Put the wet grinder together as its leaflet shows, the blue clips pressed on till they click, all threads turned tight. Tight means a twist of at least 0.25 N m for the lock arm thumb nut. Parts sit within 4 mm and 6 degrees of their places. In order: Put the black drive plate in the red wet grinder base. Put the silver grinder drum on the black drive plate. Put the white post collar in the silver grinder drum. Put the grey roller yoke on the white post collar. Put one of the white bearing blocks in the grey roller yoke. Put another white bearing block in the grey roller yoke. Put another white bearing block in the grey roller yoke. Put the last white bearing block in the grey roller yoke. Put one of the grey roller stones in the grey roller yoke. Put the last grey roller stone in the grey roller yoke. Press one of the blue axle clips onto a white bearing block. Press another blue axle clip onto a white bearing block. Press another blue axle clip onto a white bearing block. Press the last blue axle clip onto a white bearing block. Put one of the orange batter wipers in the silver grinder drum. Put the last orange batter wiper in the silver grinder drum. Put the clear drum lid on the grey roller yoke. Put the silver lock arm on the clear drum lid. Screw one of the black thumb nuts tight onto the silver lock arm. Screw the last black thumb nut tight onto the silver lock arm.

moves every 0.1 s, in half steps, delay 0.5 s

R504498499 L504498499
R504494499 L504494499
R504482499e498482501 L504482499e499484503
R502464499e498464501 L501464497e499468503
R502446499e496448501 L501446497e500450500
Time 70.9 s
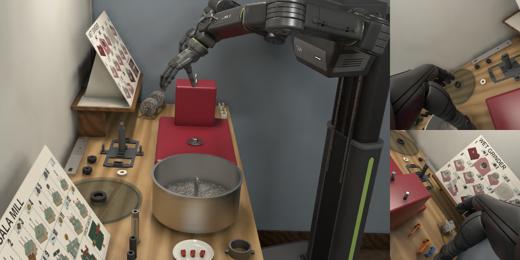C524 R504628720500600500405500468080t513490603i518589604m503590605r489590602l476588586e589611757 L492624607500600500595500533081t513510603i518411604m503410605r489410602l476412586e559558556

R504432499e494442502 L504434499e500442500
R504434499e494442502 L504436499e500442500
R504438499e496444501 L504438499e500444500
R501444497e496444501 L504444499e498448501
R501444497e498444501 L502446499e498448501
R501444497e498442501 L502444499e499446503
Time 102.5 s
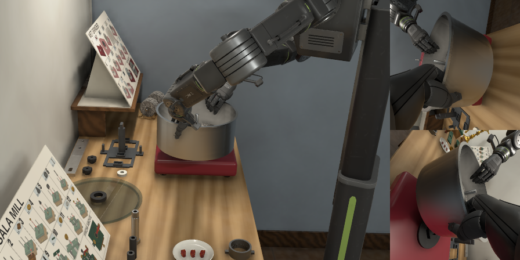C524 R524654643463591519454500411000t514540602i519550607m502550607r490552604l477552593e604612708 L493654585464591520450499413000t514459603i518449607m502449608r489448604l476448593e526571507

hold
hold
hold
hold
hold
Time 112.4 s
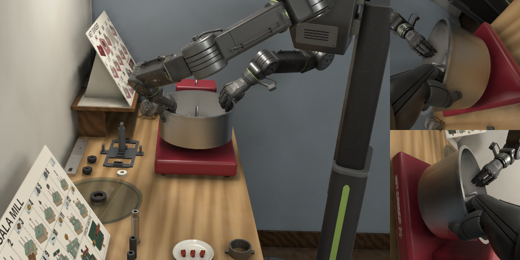C524 R536658653476592532419499441000t515541601i519550607m502550607r490551603l476550593e621620703 L481658619482592534410498457000t516458602i516448607m506450607r489449603l477450593e510584546

R510494505 L494490495
R510492505 Lt502473482r501506498
L492490496
R509494503
Rt502523486i498476489m501486493r501492497l501493498 L494490494
R511494503 L496490495
R504498501500500500500 L504498501500500500500t502475483i499525489m499517492r501508497
hold
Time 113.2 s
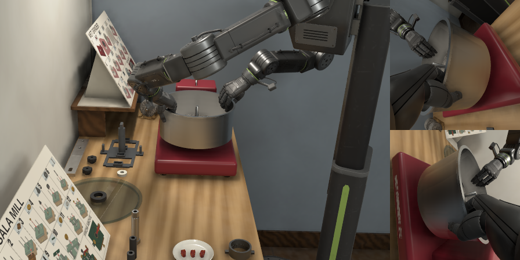C524 R536658653476592531419499441000t515541601i519551607m503550607r489551603l477551593e621620703 L481658619482592534410498457000t516457602i517448607m505449608r489449603l477450593e510584546

hold
Li499523490m498514493
hold
hold
L500496500
R508496504t503524484l501495499 L497494499
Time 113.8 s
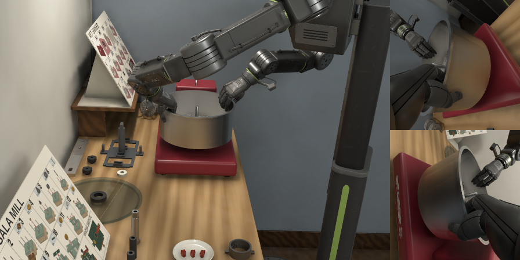C524 R536658653477592531420500440000t514540602i516550607m501549607r489550603l476550593e621620703 L481658619483592534409498458000t516459603i518449607m506451607r489450603l477451593e510584546

R511494507 L493492498
R511492507 L492490496t503472481m503514493r501505498l501504499
L490490495
R509492503 L492490494
R504498501500500500500 L505498503500500500500
Rt503522486i500476489l501493498 L507498502t502475484i501524489m500516492r501507497l501506498
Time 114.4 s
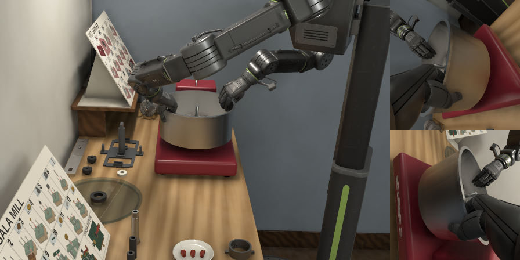C524 R536658653476592531420500440000t514541601i516550607m501550607r489550603l476550593e621620703 L481658619483593534409498458000t515459602i515449606m501451607r489450603l476451593e510584547

hold
hold
Rt503524484r501494498 Lt502472482i498522490m500513493r500504498l500504499
hold
R509498503 L499498496
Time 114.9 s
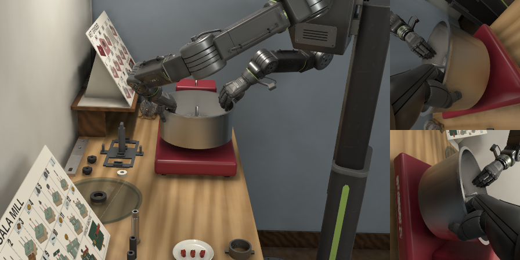C524 R536658653477592531421500439000t515540601i517550607m501549606r489550603l476549593e621620703 L481658619483593534409499459000t516459602i517449607m504451607r490450603l477451593e509584547

R518498509 L491498490
R523494514 L485496486
R523488514500502500500t502523486r501493497 L487488485499496503500t501472481i497523489
R519482515500498500500 L491482484499492503500t501475483m498516492l500506498
R513484521500492500500 L497480478499486503500
R506484525501486502500 L502480472501480502500
R504486526501484502500 L503480470501476502500
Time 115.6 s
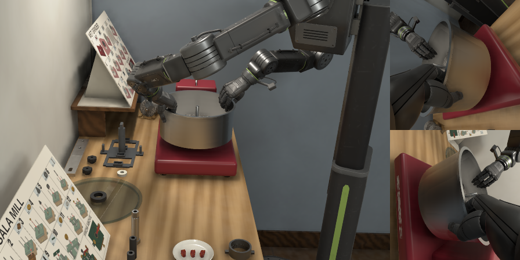C524 R536658653476592531421500439000t515541601i517551607m501550607r489551603l476550593e621620704 L481658619484593534409499460000t517458602i519448607m506450607r489450602l477451593e509584547

R504488526501486502500 L504482472501476502500
R503490524501488502500 L502484474501478502500
R502490527501488502500 L502486474501478502500
R500492527501484502500 L506486471501476502500
R499492530500484500500 L507486470501476502500
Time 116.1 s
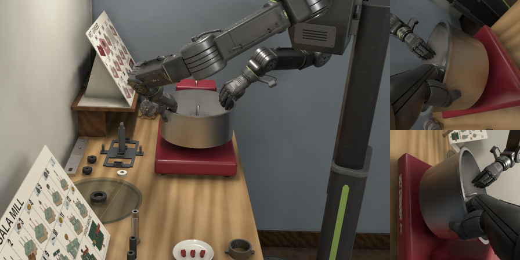C524 R536657656474592529426500432000t515543601i517553607m501552607r490552604l476552593e620617709 L482657617482593532411499454000t516455601i517445607m499447608r489447603l476448593e511583542

R500492527498486501500 L506486473503476501500
R500490525498488501500 L506488473502478499500
R498490526501486502500 L507488475503478501500
R496492526501484502500 L508488472501476502500
R496492528501484502500 L511488474501476502500
